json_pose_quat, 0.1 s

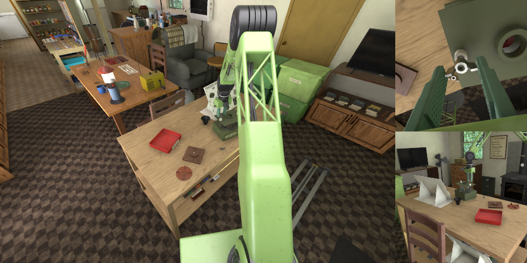R 903 -110 199, 0 0 -100, 35 -94 0, 40. Base. Head -8 43. Camera 22 183 892, 72 -10 -68, -14 -99 0
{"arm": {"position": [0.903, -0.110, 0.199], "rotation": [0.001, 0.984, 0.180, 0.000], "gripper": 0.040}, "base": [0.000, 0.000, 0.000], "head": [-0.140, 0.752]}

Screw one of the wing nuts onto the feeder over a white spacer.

{"arm": {"position": [0.903, -0.109, 0.194], "gripper": 0.030}, "head": [-0.142, 0.751]}
